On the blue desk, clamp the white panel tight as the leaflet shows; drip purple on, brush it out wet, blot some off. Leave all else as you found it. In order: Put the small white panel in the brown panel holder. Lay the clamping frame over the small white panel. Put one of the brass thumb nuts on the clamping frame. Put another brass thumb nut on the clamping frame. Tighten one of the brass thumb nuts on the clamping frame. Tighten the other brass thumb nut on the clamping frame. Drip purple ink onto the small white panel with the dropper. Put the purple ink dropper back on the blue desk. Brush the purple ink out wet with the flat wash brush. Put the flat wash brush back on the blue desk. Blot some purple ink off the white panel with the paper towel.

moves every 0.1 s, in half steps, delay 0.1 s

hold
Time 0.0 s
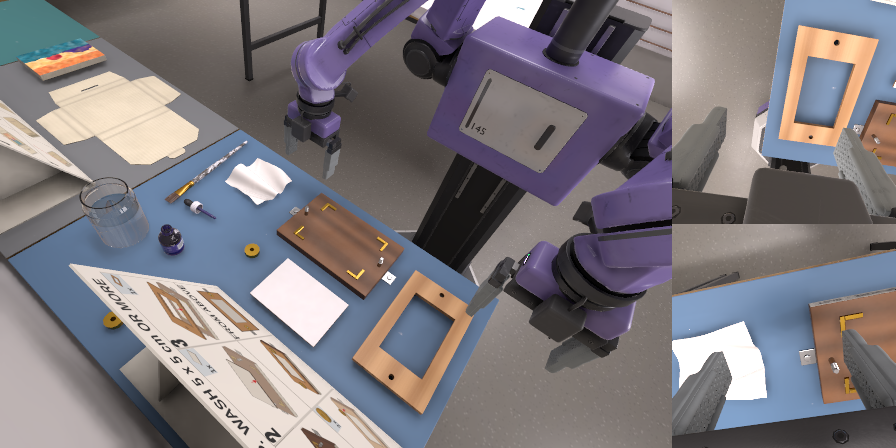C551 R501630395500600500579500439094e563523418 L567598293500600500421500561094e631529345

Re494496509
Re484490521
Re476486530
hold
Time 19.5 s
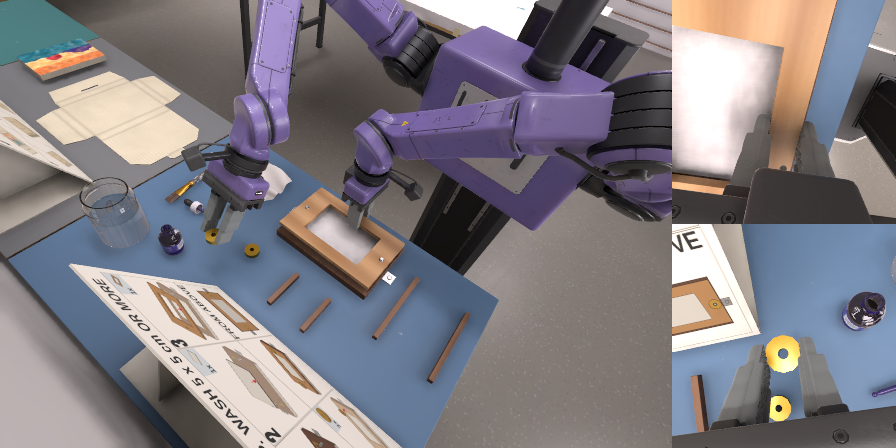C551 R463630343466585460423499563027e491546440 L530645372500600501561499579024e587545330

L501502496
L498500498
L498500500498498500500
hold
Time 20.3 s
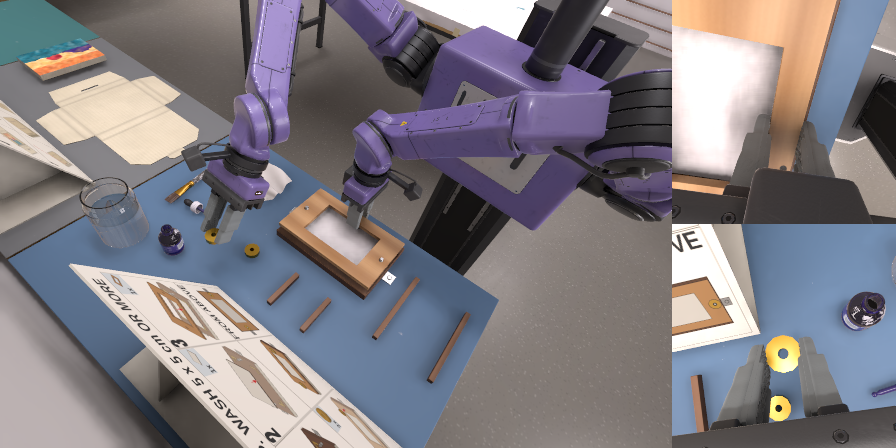C551 R463630343466585460423499563027e491546440 L530646372500600500560500580024e587546330

L502502500
hold
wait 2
L500502500
L500506500
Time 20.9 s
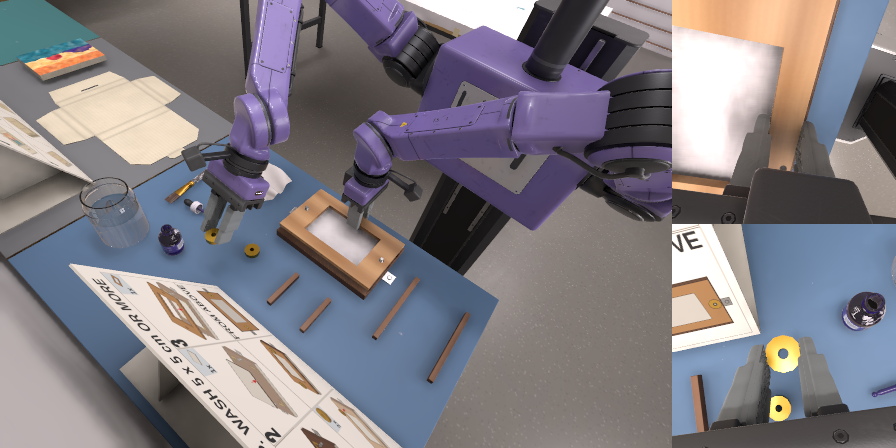C551 R463630343466585460423499563027e491546440 L530646372500600500560500580024e587546330

L500508500
L500506498500500500521
L500504498
hold
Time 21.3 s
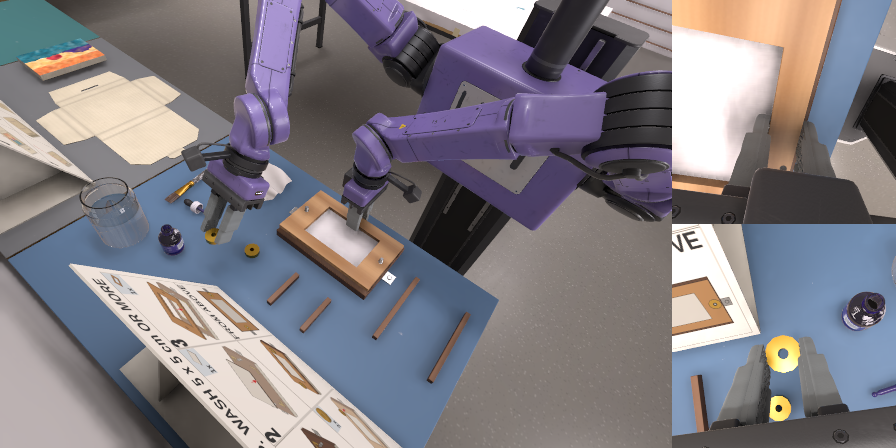C551 R463630343466585460423499563027e491546440 L530648372500600500560500580039e586546331

hold
hold
hold
R518498501 L505484497502500502500
R540498502500502500500e508488500 L511466488502500502540
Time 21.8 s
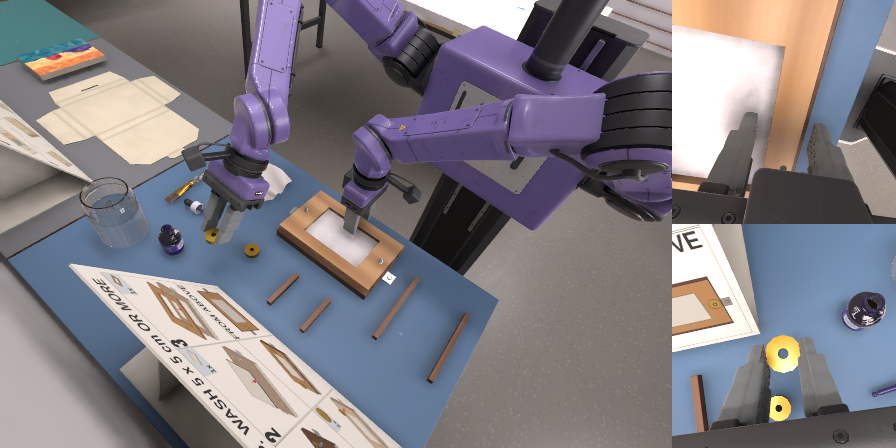C551 R463630343466585460423499563027e491546440 L530648371500600500560500580045e586546331

R578496505500504500500e522472494 L526440468507500507540
R611494507500508500500e534458484 L543426447510500512531e585458427
R637494510500512500500e548444473 L562422422515500519500e621458401
R649494510502514500500e559440460 L575428407516500521500e645472392
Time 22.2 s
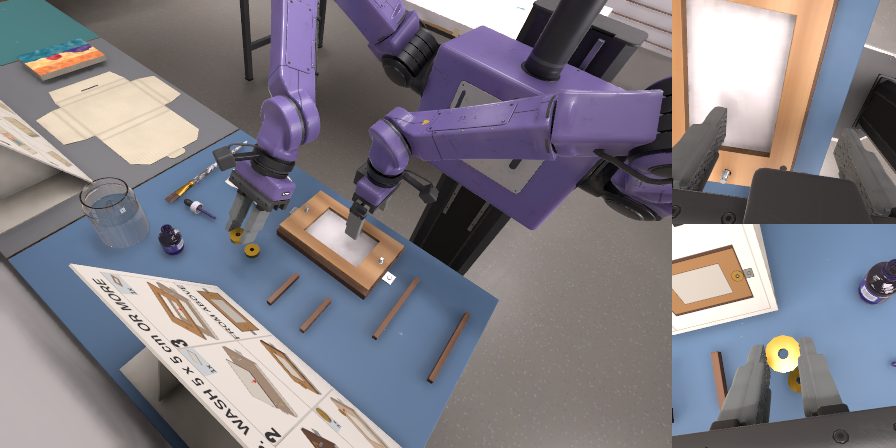C551 R476629344465585460425499566027e494542439 L534638366495600504560500580094e594541325

R653496511502516500500e567440450 L583442396518500522500e664490389
R653498511502516500500 L586452392518502522500e677514394
R653500511502516500500 L588462391518502524500e690540402
R655500512500516500500 L591468389518500524500e699564418
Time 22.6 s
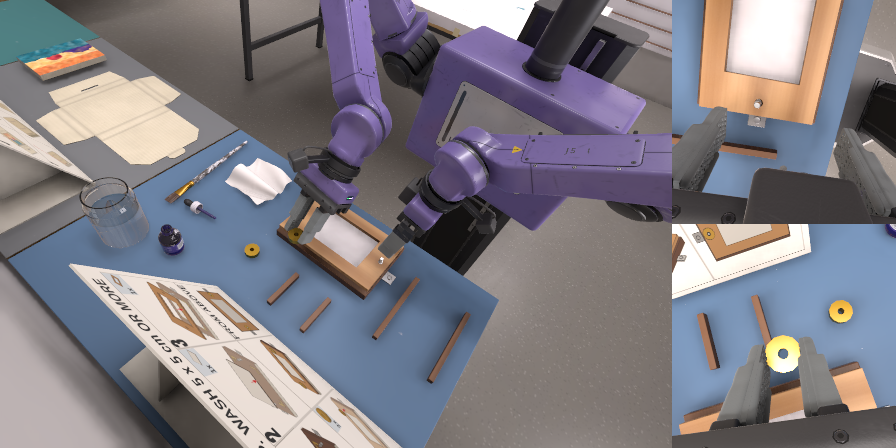C551 R502628346461585464431499572027e505532431 L548628349482597514561500579094e621538306

R655502512500516500500 L588474391516500521500e697584438
R654506514500516498500e588472434 L585480398515500517500e681596462
R648510512502514498500e574488433 L569486420510500512500e638584482
R636516512502512498500e572494434 L548492442e593562495
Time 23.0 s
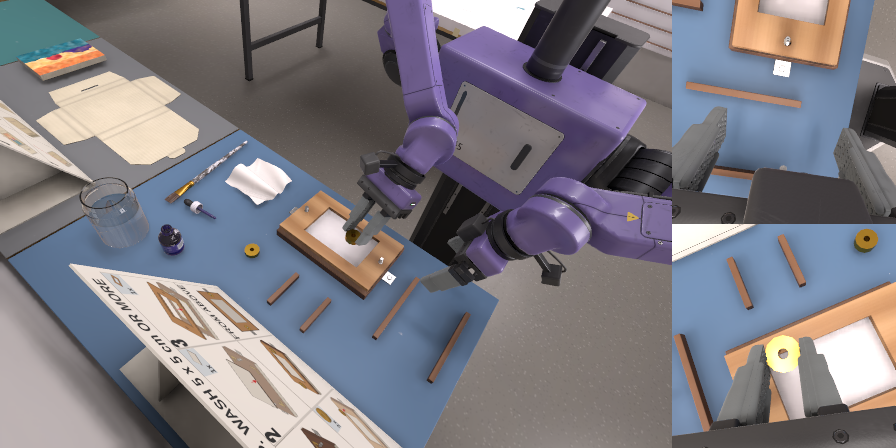C551 R527629348457584468438498579027e521524420 L563623331469592523561500579094e654551295

R608518509e562500445 L526498468
R578518507500504498500e539506457 L511500484
R544512502e513508474
hold
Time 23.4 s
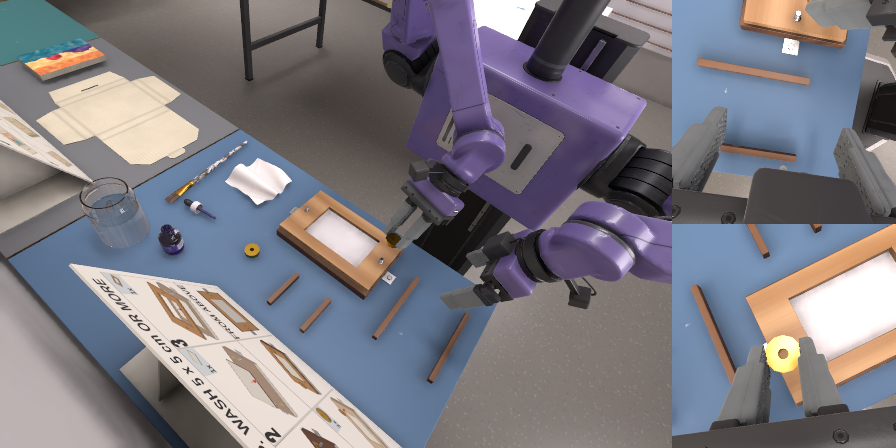C551 R545631350455584470442498581027e532523411 L568623325467591525561500579094e666559294

hold
hold
hold
R494502497
R487508493498500500500
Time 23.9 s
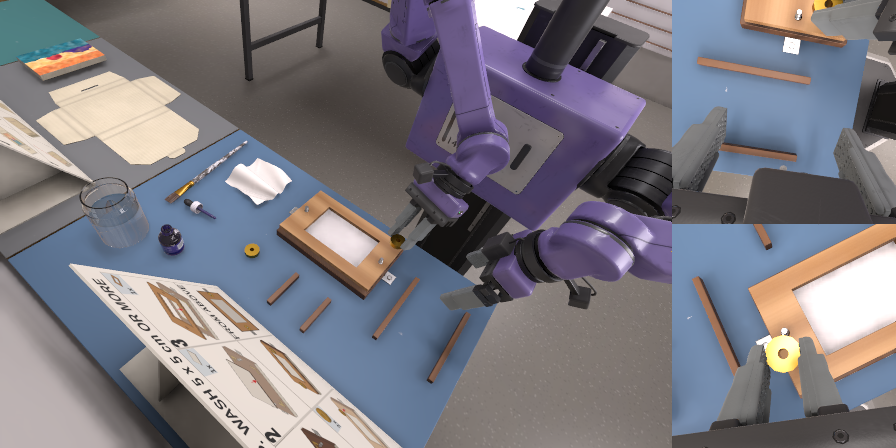C551 R546632350456585470442498581027e532524409 L568623325468591524561500579094e666559294

R478520486
R473530483496500499500
R475534483
R482534488
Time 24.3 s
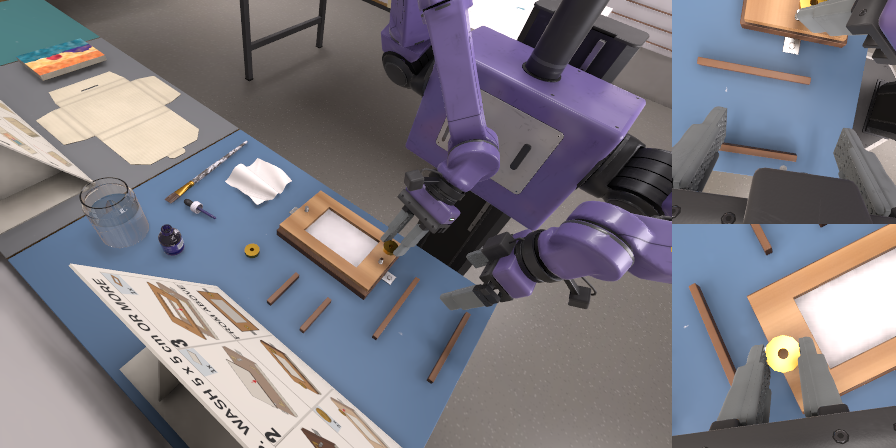C551 R543636347456585469442499581027e532525407 L568623325468591524561500579094e666559294

R491532494
R496526499
R498520500
R500512500
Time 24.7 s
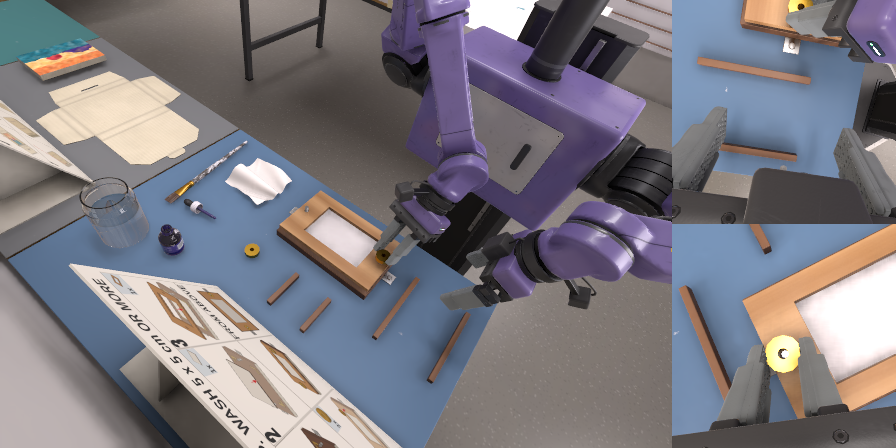C551 R541641346456584469442500581027e532528403 L568623325468591524561500579094e666559294

R500506500
hold
hold
R500500500498500500517
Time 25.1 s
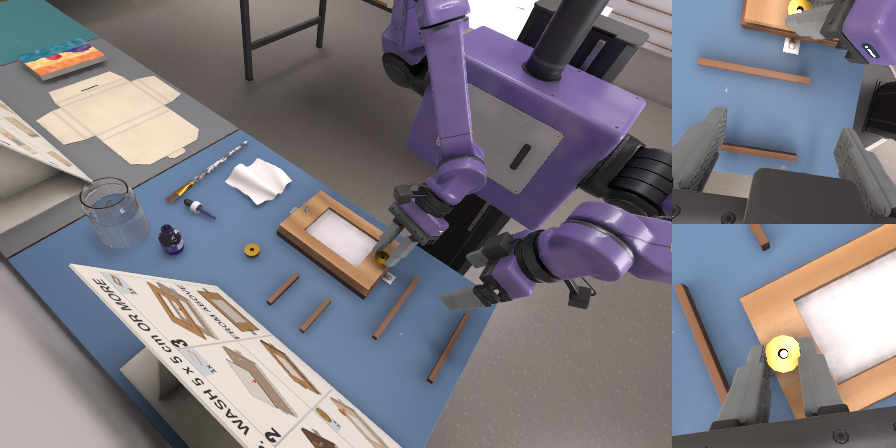C551 R541642346456584469442500581027e533528402 L568623325468591524561500579094e666559294

hold
hold
hold
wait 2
R500484500502500498500
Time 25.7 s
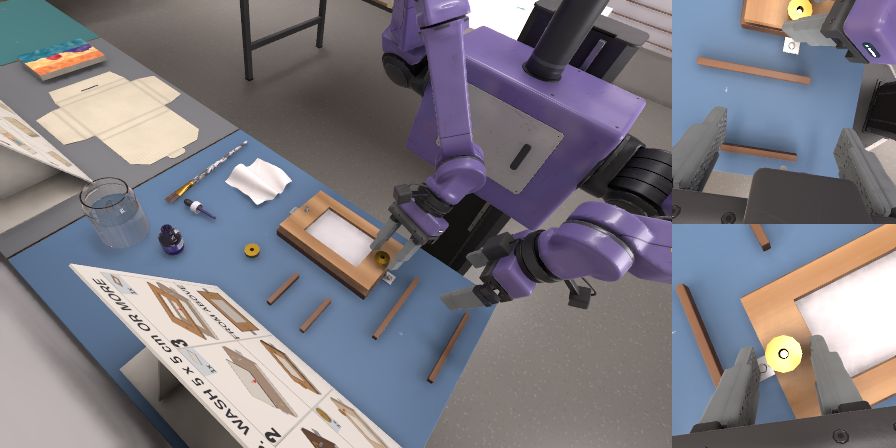C551 R541642346457584468442500581044e533528402 L568623325468591524561500579094e666559294

R498466502503500494540e468492530
R489432502509500487540e435488563
R477408506514500480536e408494588
R454394507520500471500e388510605
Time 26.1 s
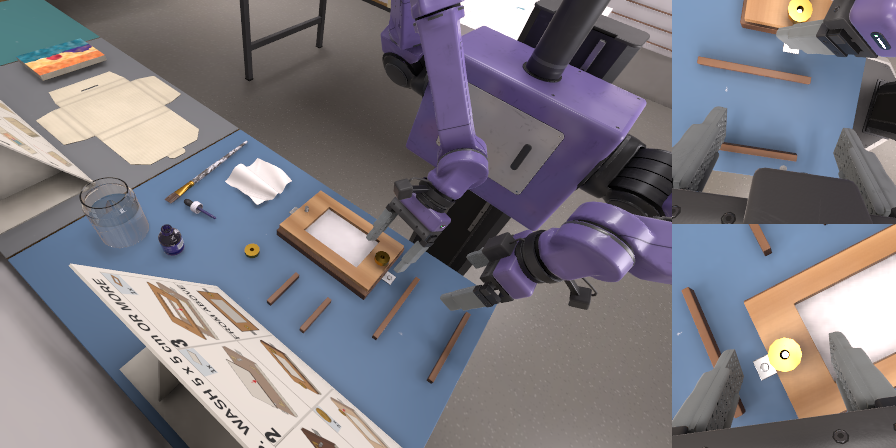C551 R541637346459586470442500581084e528527406 L568623325468591525561500579094e666559294

R433398509525500466500e382528605
R409416509528500463500e386548592
R390440511528500461500
R374468510528500463500
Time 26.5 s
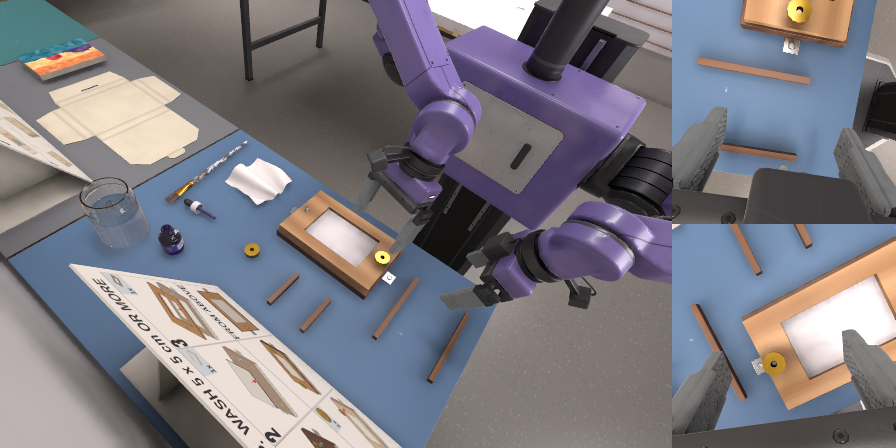C551 R531620347475595481442500581094e509530423 L568623325468591524561500579094e666559294

R365492513525500464500
R363516512522500472500
R362532510514500480500
R364546508508500491500
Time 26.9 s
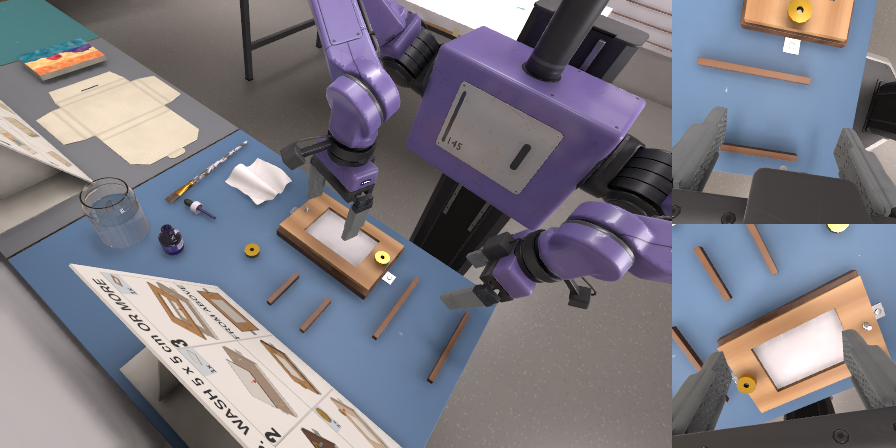C551 R507617349497600497441501581094e494543431 L568623325468591524561500579094e667559294

R368558507
R381570505502502500500e464556499
R395576504
R422568501
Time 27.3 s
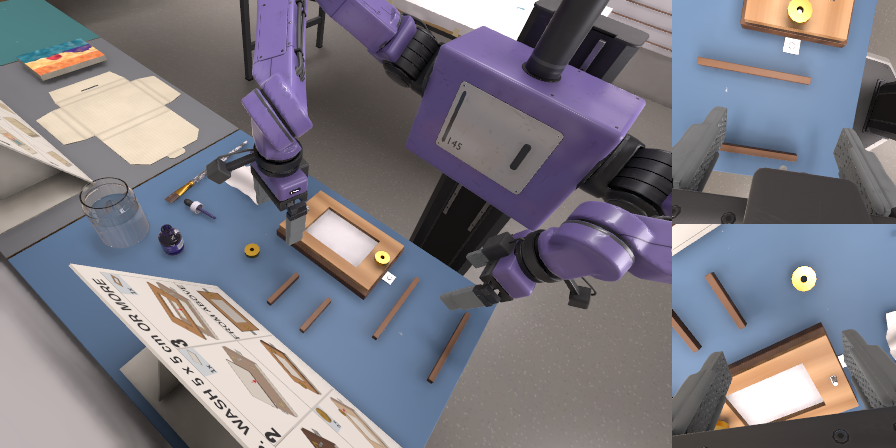C551 R487626350501600500442500581094e489550431 L568623325468591524561500579094e666559294

R449554500
R476530499
R492514500
hold
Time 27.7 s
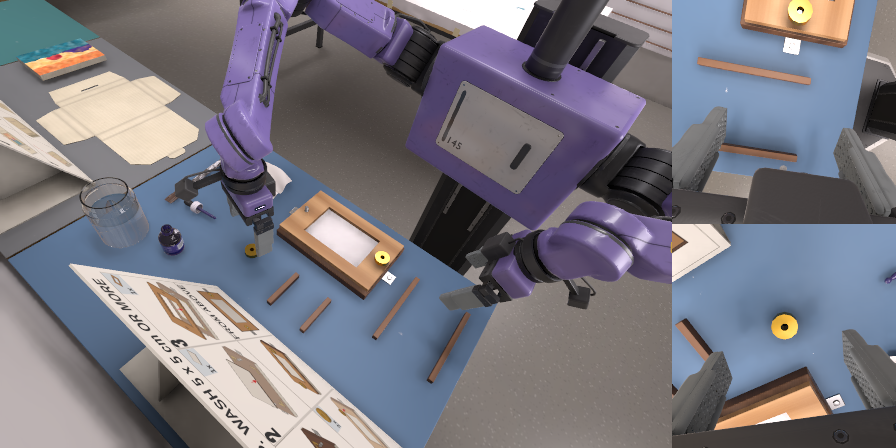C551 R477636350501600501442500581094e486556430 L568623325468591524561500579094e666559294

hold
hold
hold
R500508500500500500460
R500522500500500500460
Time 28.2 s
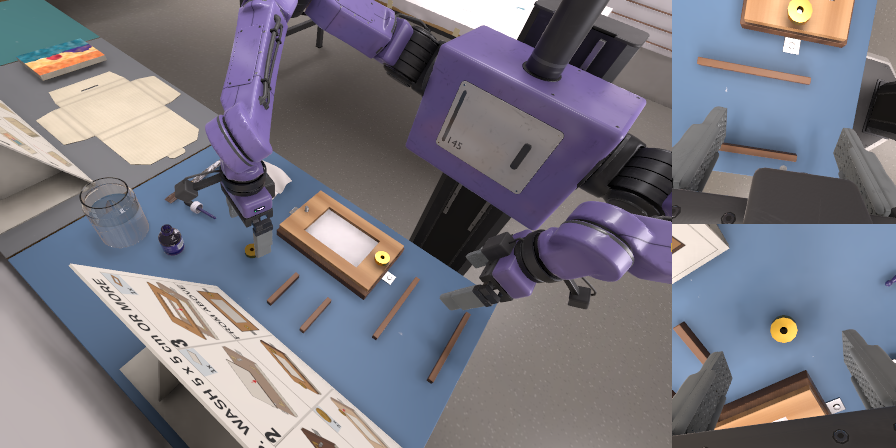C551 R476636350500600500442500581094e486557430 L568623325468591524561500579094e666559294

R500546500500500500460
R502564500500500500482
R502570500
R502564500
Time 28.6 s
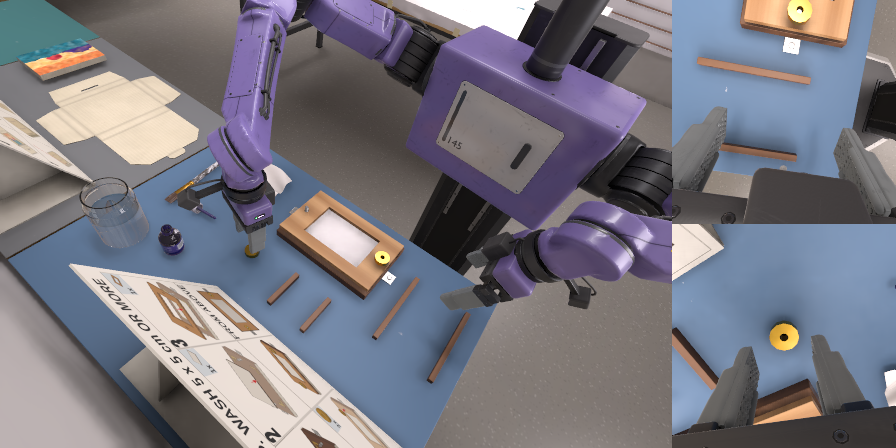C551 R476642350500600500442500582046e485559429 L568623325468591524561500579094e666559294

R500548500
R500532500
hold
hold
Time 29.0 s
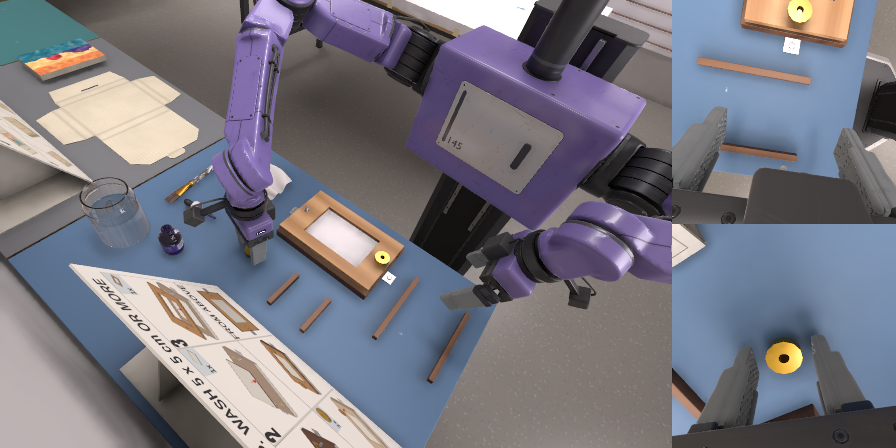C551 R477651350500600500442500581046e484562427 L568623325468591524561500579094e666559294

hold
R500500500500500500460
R500500500500500500460
R500500500500500500462
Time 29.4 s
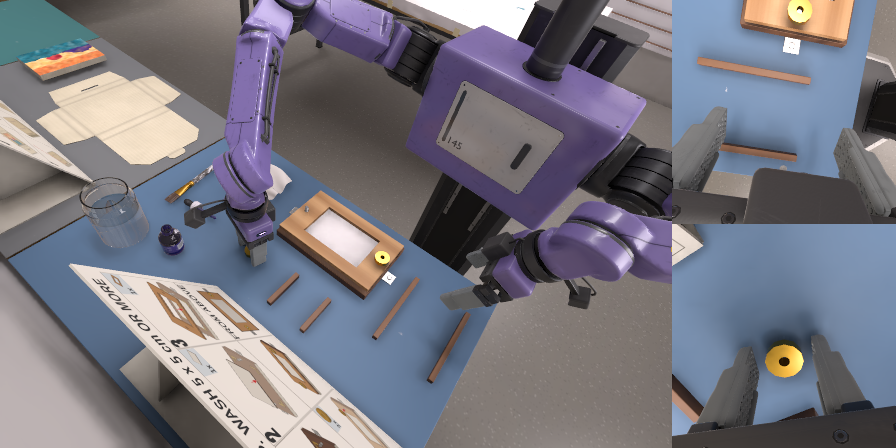C551 R477652350500600500442500581038e484562426 L568623325468591524561500579094e666559294

hold
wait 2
R503482505500504500500e500496510 L493500503500488498500
R510462510500514500500e504482521 L486502508499474496500
R526432525500532500500e511460539 L472506517496448491500
